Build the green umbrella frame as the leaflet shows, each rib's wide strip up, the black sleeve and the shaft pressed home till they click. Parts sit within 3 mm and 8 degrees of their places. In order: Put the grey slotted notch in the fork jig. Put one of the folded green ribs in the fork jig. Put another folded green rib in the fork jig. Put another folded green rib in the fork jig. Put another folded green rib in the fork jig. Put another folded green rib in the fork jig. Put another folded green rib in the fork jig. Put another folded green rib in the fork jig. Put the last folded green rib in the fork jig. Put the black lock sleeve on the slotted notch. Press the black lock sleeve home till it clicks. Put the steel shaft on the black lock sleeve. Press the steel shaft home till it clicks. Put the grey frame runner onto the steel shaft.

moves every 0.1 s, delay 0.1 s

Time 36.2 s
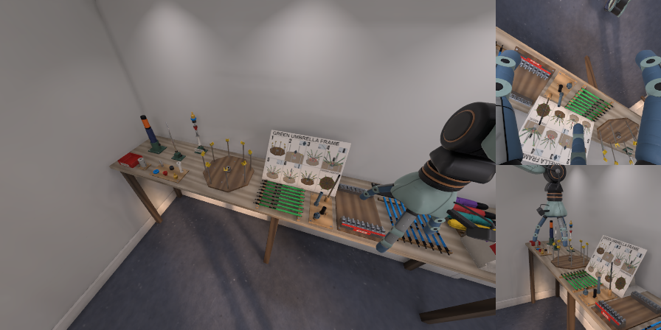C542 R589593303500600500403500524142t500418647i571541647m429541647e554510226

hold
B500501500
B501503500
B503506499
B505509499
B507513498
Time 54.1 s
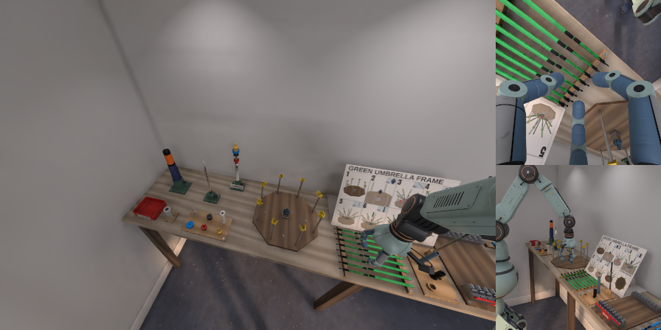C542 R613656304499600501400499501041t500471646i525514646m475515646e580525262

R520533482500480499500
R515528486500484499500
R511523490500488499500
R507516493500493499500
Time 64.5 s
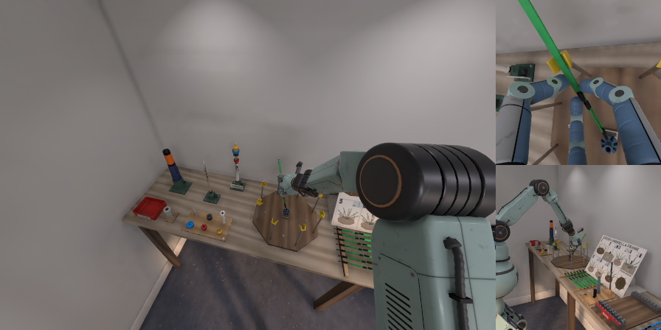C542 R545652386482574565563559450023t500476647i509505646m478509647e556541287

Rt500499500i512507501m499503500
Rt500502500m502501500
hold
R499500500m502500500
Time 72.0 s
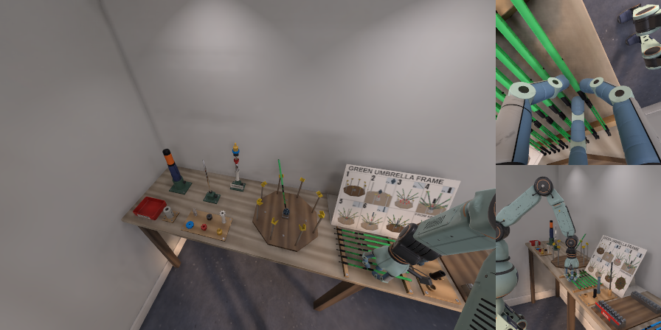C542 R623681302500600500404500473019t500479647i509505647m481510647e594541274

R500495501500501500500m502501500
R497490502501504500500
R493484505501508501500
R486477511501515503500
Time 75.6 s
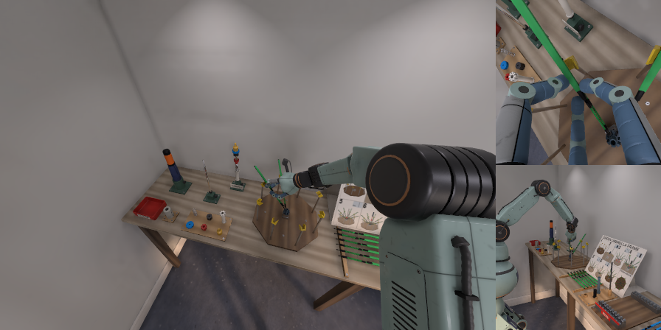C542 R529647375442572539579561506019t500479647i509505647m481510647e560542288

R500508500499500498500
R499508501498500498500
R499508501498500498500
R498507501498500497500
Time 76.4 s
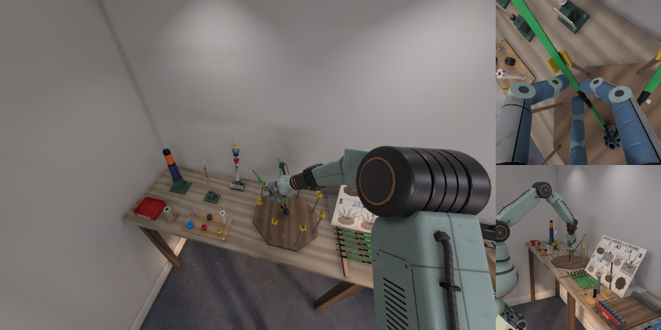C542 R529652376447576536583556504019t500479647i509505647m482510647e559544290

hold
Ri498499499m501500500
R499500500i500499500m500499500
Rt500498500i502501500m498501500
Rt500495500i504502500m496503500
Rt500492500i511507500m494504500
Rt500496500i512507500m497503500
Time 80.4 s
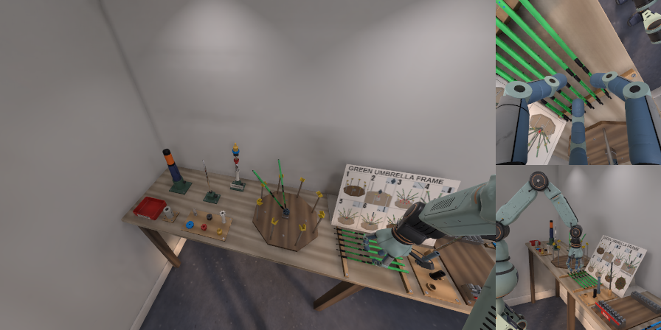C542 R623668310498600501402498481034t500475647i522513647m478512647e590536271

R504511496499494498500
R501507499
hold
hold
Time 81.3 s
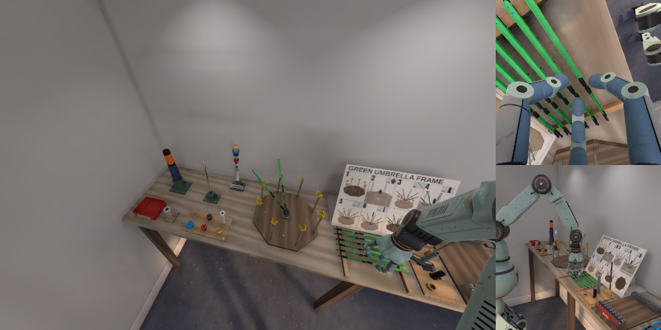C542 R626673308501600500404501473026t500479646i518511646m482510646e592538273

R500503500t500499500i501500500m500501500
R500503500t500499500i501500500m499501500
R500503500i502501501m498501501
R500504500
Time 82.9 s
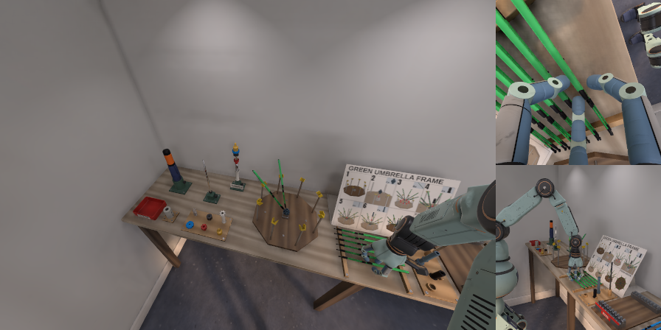C542 R626681308501600500404501473025t500479646i518510647m482510647e594543276

R500500500
hold
Ri496498500
hold
hold
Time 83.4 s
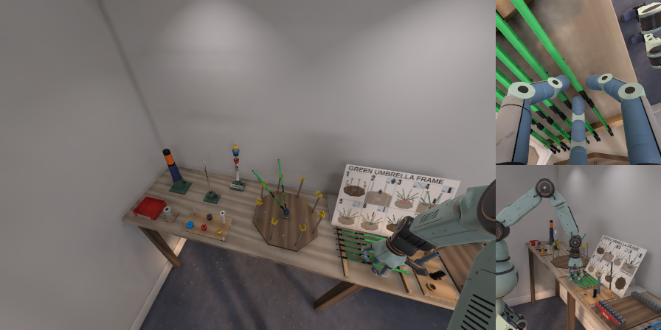C542 R625681308501600500404501473023t500479646i516509647m482510647e594543276

Ri496498500
Ri496498500
Ri496497500
Ri495497499
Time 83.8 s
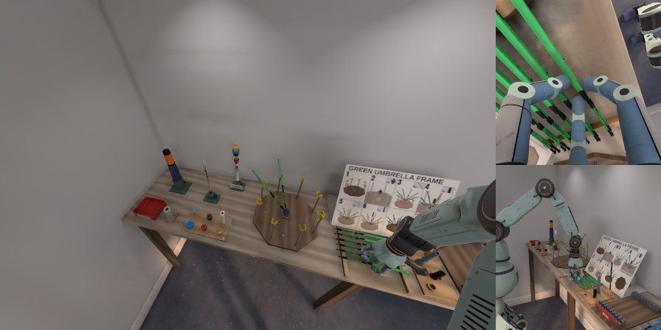C542 R625681308501600500404501473020t500479646i512507647m482510647e594543276

Ri494497498
Ri494497497
Ri494497497
Ri495497498
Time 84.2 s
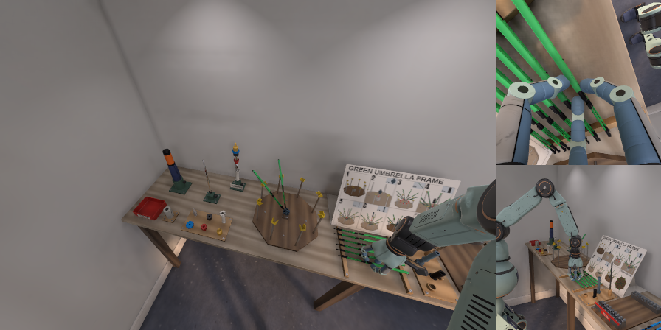C542 R625681308501600500404501473019t500479646i509505646m481510647e594543276

hold
Rt500501500m502501500
hold
R500498500i496497498
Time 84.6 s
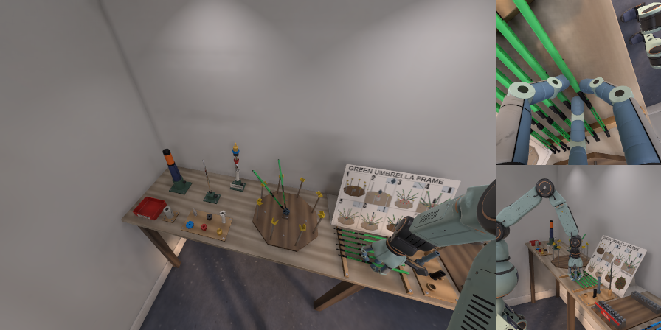C542 R625681308501600500404501473018t500479647i509505647m481510647e594543276

R499494500
R496488502500503501500
R492482504500507502500
R486474508499513504500
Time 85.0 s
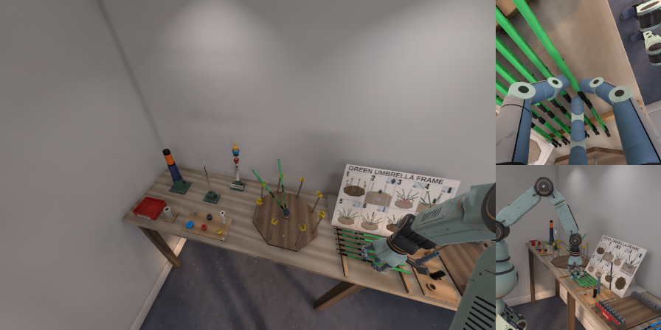C542 R624676308499600500403499478018t500479647i509505647m481510647e592540274

R478468511498519506500
R470464515497526507500
R464461518495532508500
R460459521493535509500
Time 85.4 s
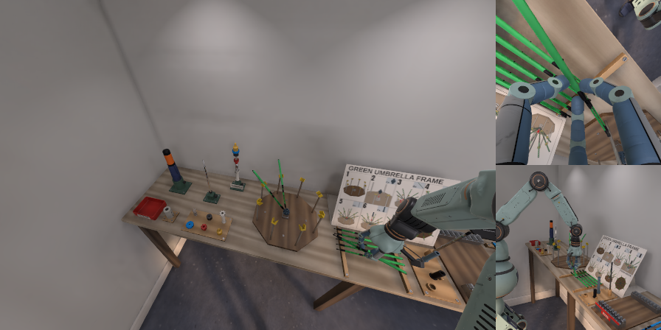C542 R611660315489599498402490516018t500479647i509505647m481510647e584532270

R459459522492536510500
R458458522490536510500
R458458522489536510500
R457459522488536509500
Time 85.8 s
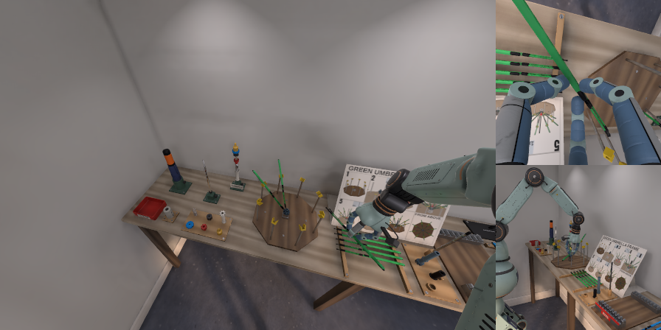C542 R593642324474596494426484565018t500479647i509505647m481510647e576528268

R457462522486536509500
R456472523485535509500
R454481524483534508500
R450492526482533508500
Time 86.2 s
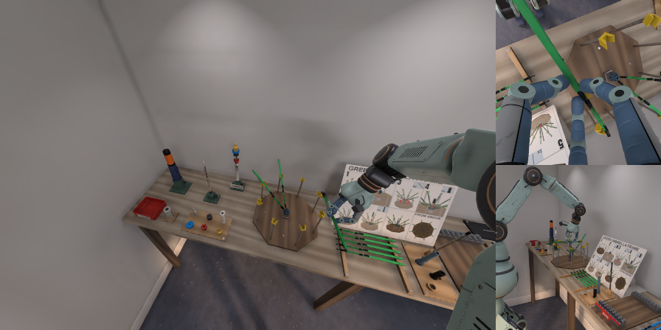C542 R573629334459591491471497596018t500479647i509505647m481510647e571528270

R449503527481533508500
R446511528479533508500
R446516527479531507500
R446518527478530506500
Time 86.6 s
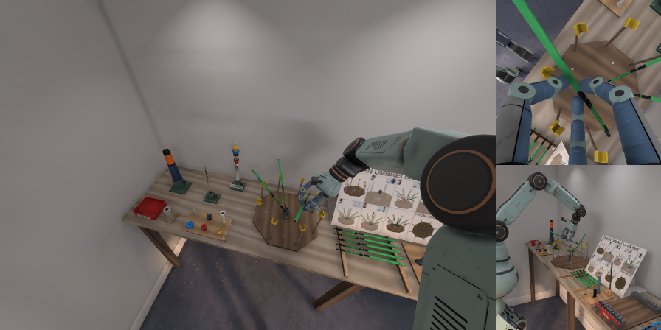C542 R549632345445583487517526595018t500479647i509505647m481510647e567535280

R448519527477529506500
R454521524479525505500
R462522520483521504500
R473519514488515503500
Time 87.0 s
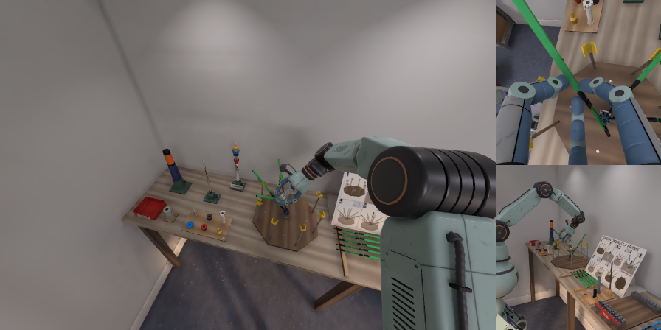C542 R529640355435574485546555570018t500479647i509505647m481510647e562546291

R481517509492510502500
R491514505496505501500
R497509502499502501500
hold
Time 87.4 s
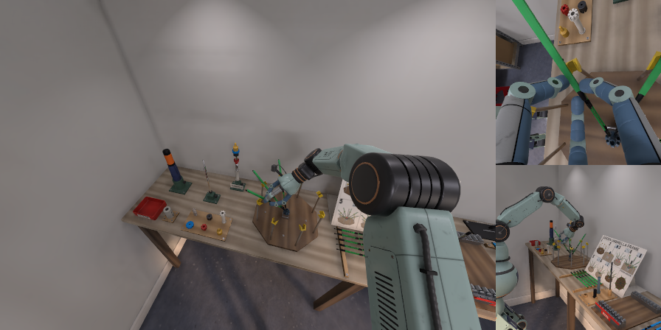C542 R524645358432572485551561561018t500479647i509505647m481510647e561552295

R500502500
hold
hold
R501501500
R502502500
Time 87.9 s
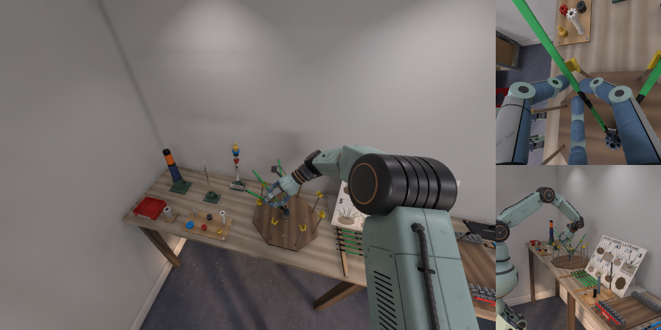C542 R524646358432572485551561561018t500479647i509505647m481510647e561552295

R502504500499500499500
R502506500
R500508500500501499500
R499509500501501498500
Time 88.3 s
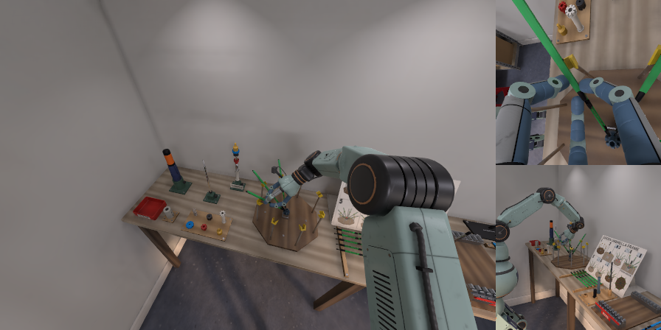C542 R525648358432572485551561560018t500479647i509505647m481510647e561553296

R498508499501500497500
R498508499500500496500
R498506500500500497500
R498505500500500498500
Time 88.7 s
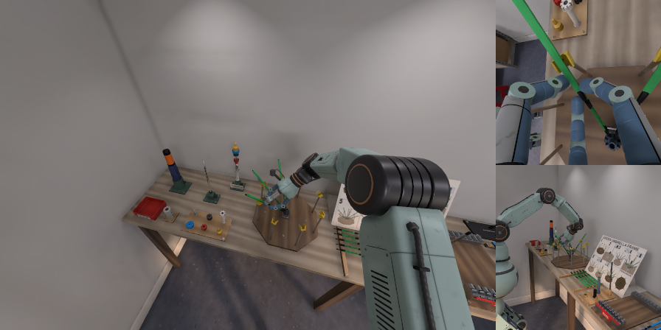C542 R524652357436575486555558560018t500479647i509505647m481510647e560553296

hold
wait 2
Ri498499499m501500500
Rt500501500i499500500m499500500
Rt500498500i502501500m498501500
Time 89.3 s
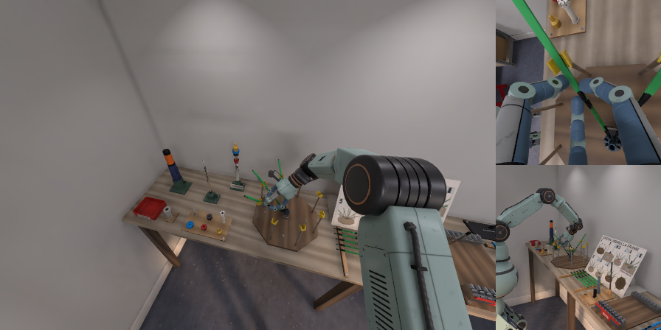C542 R524653357436576486555558560019t500479647i509505647m481509647e559553297

Rt500495500i504502500m496503500
Rt500492500i511507500m495504500
Rt500495500i512507500m498502500
Rt500501500i509505500
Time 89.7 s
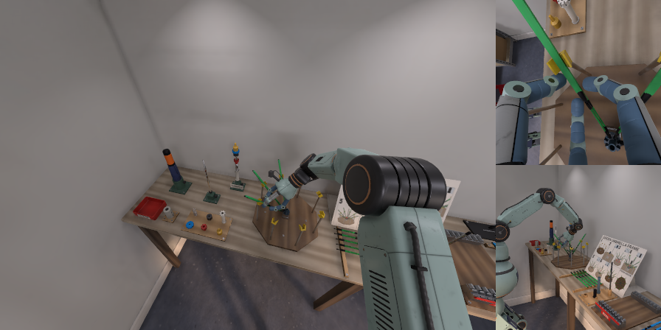C542 R524653357436576486555558560033t500472647i518510647m477512647e559553297

hold
Rm501500500
R500500499
R501499499
R502498500
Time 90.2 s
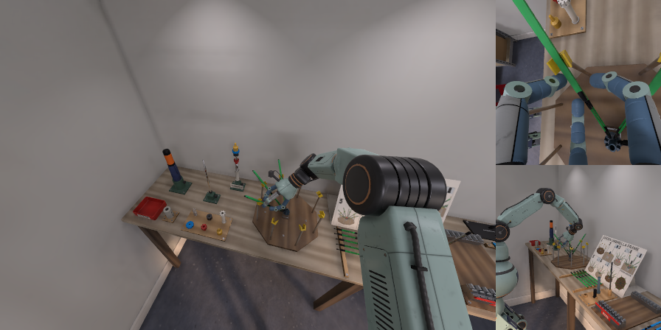C542 R524653357436576486555558560034t500475647i522512647m478512647e560553296

R505496500501499500500
R509492499502498499500
R515488497504495499500
R523484494508491499500
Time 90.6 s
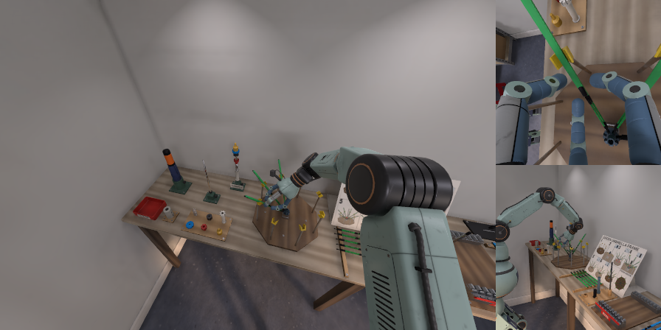C542 R527650357437577486554556563034t500475647i522512647m478512647e561551295

R533481489513485498500
R540479485517479496500
R545479481519473495500
R549479478521469495500
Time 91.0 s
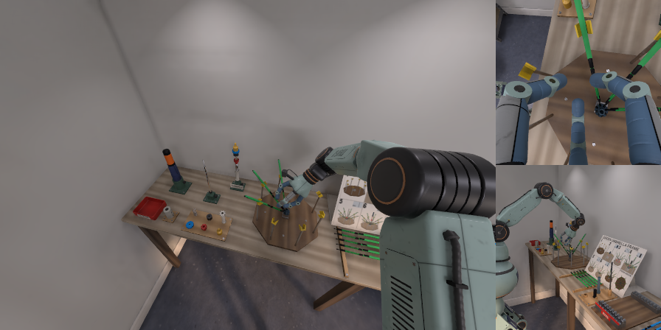C542 R542642352444582488537538585034t500475647i522512647m478512647e566541286

R551479477521468495500
R552479476521466494500
R551484477519465493500
R549491478517465493500
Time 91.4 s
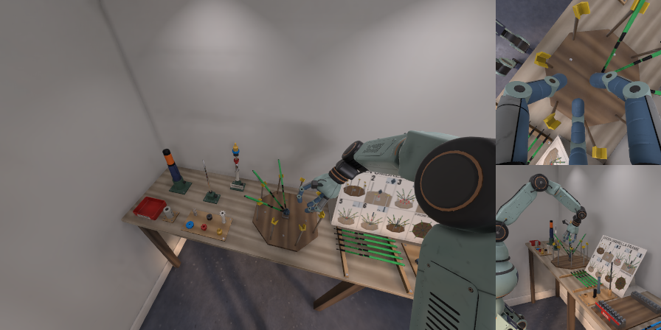C542 R564633342456589491493507600034t500475647i522512647m478512647e570532275

R548500478516464493500
R548511478516464493500
R547522479514463492500
R545530480513463492500
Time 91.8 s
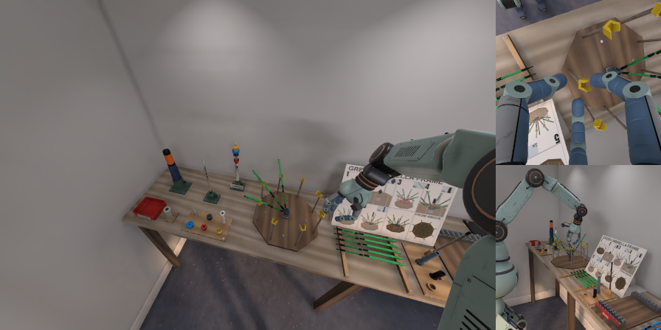C542 R585635332469595494443487581034t500475647i522512647m478512647e575529270

R543534481511463492500
R543536480510463491500
R543537480509463491500
R543537480507462490500
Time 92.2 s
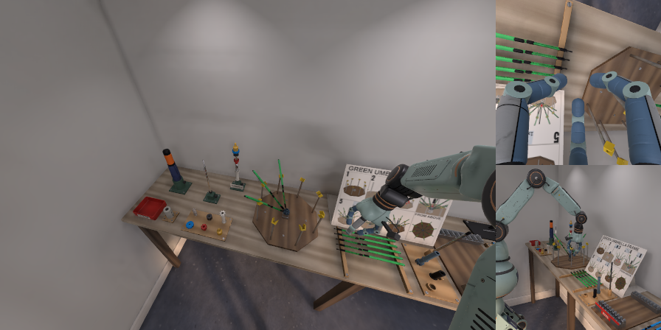C542 R604650324483598497408485537034t500475647i522512647m478512647e581531271

R541537481506464490500
R535535484504469492500
R528531487503475493500
R520526491502482494500
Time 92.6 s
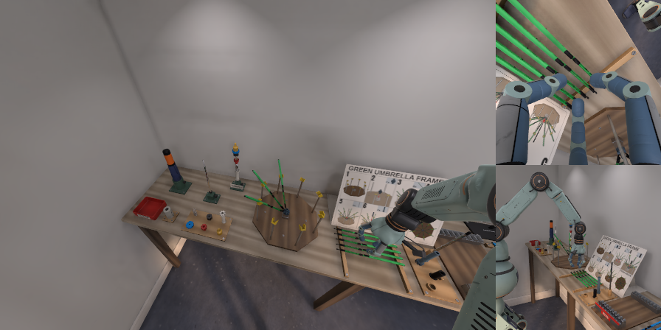C542 R621665316496600499401496487034t500475647i522512647m478512647e589537273

R512519494501489496500
R506512498500495498500
R502507499
hold
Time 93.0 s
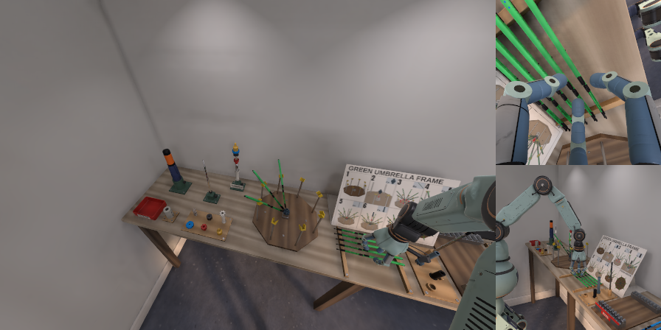C542 R626672314500600500404500472034t500475647i522512647m478512647e591540275

hold
hold
R500501500t500502499i497499499m503499499
R500502500t500507498i492496497m509495497
R500502501t500502499i497499499m503498499
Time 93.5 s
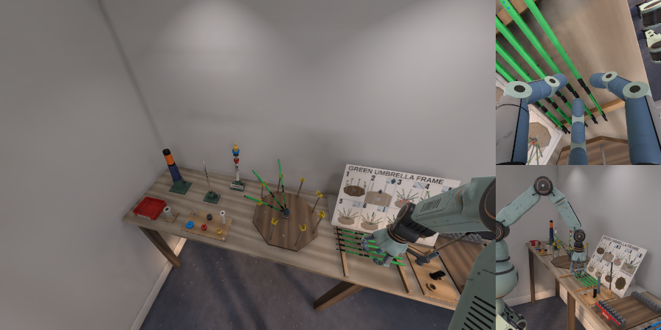C542 R626673314501600500404501473031t500476646i521512646m479512647e591540275

R500503501t500506498i493496497m507496497
R500504500t500500501i500500501m501500500
R500504500t500505499i494497498m506497498
R500503500t500499501i501500501m499501501
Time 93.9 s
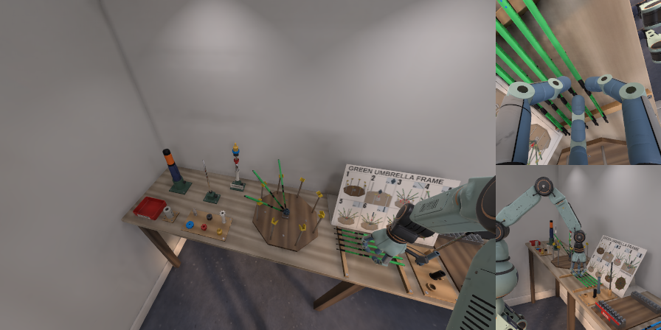C542 R626674314501600500404500473020t500481645i516509645m485509645e592541276

R500503500t500505498i494497498m506497498
R500503500t500497501i504502502m495503502
R500503500
R500503500t500496502
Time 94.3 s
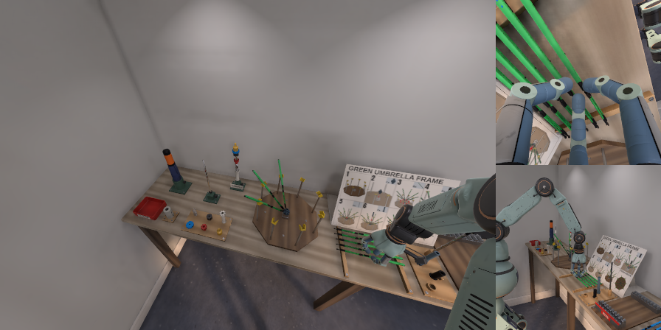C542 R626676314501600500404500473017t500482645i514508645m486508645e592542276

R500503500500501500500
R500505500m499500501
R500507500
R500509499
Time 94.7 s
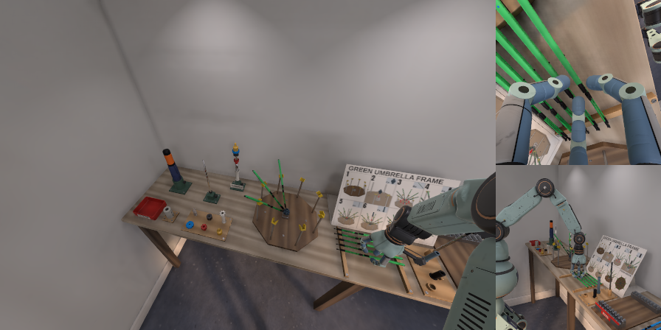C542 R626678314501600500404500474025t500479647i517510646m482510647e593544277

R500508499
R500506498
R500503498
hold
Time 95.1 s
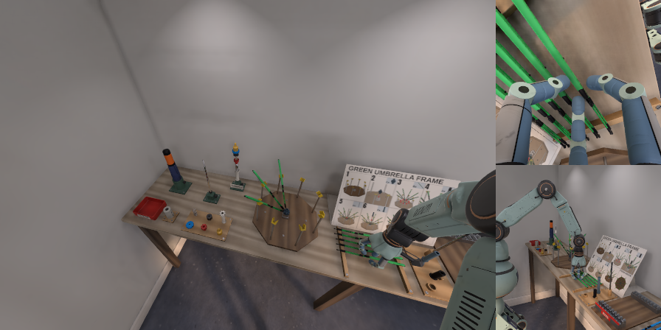C542 R626681314501600500404500473025t500479647i517510646m482510647e594545278

hold
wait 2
Ri496498501
hold
hold
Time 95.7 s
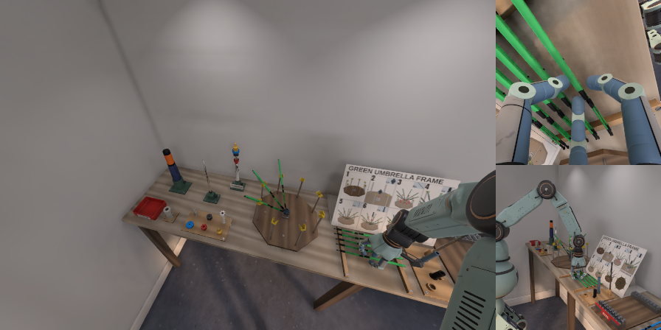C542 R626681313501600500404500474023t500479647i515509647m482510647e594545278

Ri496497500
Ri495497499
Ri495497499
Ri494497498
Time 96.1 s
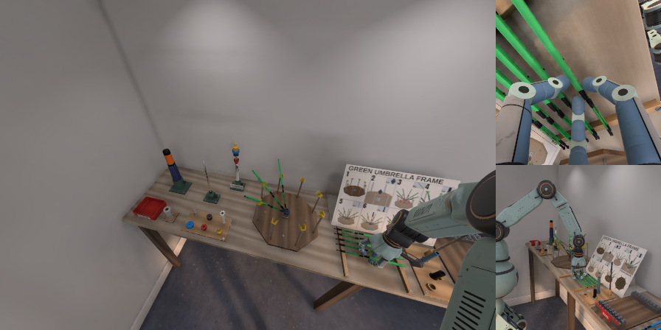C542 R626681313501600500404500474020t500479647i511506647m482510647e594545278

Ri494497498
Ri494496497
hold
Ri496497498m502501500
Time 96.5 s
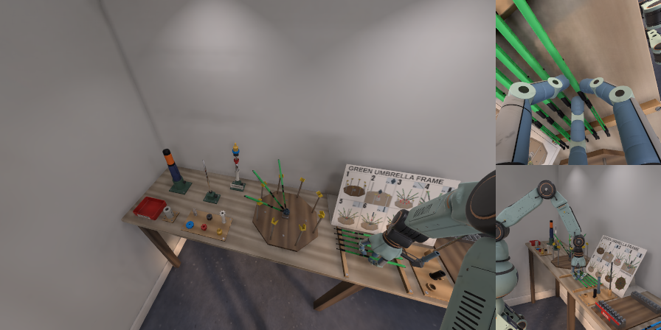C542 R626681313501600500404500473019t500479647i509505646m481509647e594545278

Ri496498498
hold
R500498500t500501499m502501499
R499495500
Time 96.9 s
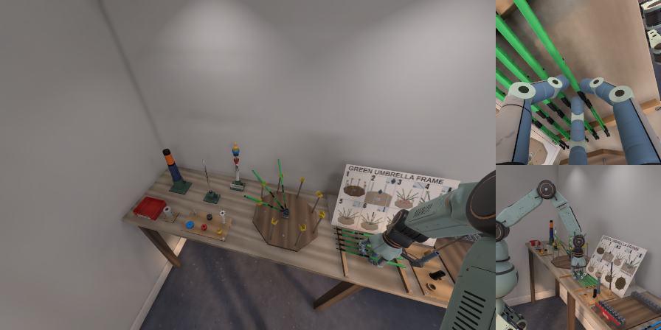C542 R626680313501600500404500474018t500479647i509505646m481509647e594545278

R498489501500502500500
R496481502499504501500
R491472503497508502500
R486463504495513503500
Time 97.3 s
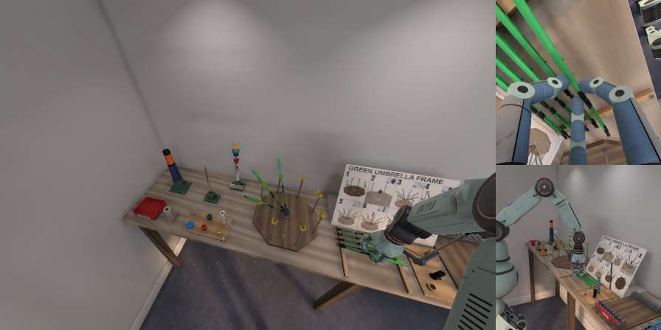C542 R624672314499600498402499480018t500479646i509505646m481509647e590540275

R481456507493519503500
R477452509491522503500
R475449509489524503500
R473448509488526503500
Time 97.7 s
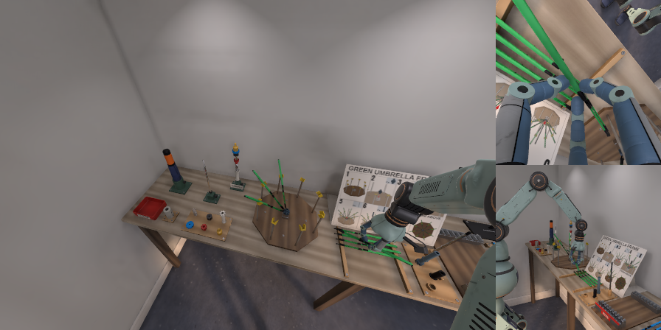C542 R614652317493599487401495512018t500479646i509505646m481509647e582532271

R470453510488526502500
R467458512487526501500
R462467513486526500500
R456477515486525500500
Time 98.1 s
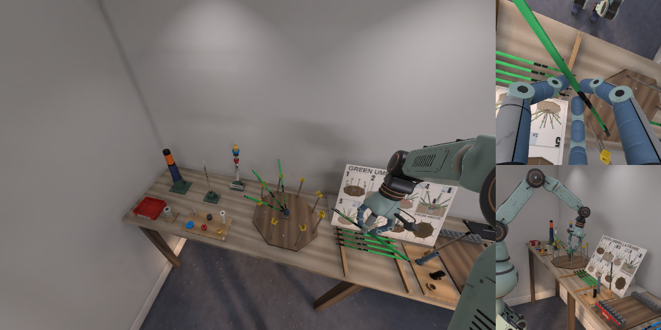C542 R600633321485595473413500550018t500479646i509505646m481509647e576530271

R450487517486525499500
R446495518485524498500
R444500518484524497500
R443502518484524496500
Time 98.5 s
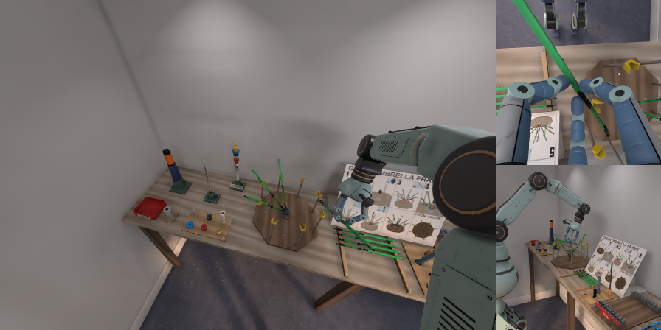C542 R576629329476589460437517576018t500479646i509505646m481509647e570535279

R443505518484523495500
R443509518484523494500
R445514518484522494500
R448518517483521493500
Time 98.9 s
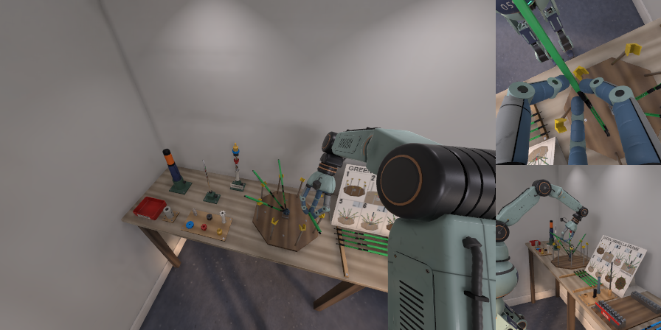C542 R552632336469580449468541585018t500479646i509505646m481509647e562545290

R455522515485518494500
R464524512488514495500
R475522508492510496500
R484519505495507498500
